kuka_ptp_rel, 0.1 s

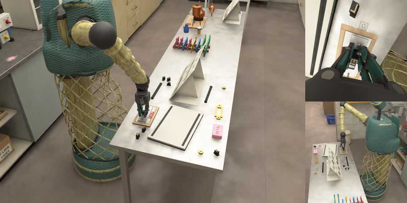R joints 130 51 6 136 67 39 -5, 445 -354 57, 1 -1 -100, -99 13 -1, 21. Torso joints 762. Base. Camera 734 -1677 1149, -14 79 -60, 99 17 -1

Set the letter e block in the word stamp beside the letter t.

PTP_REL {A1 -0.10, A2 0.07, A3 0.02, A4 0.07, A5 -0.22, A6 0.06, A7 0.17}
GRIP(12.1)
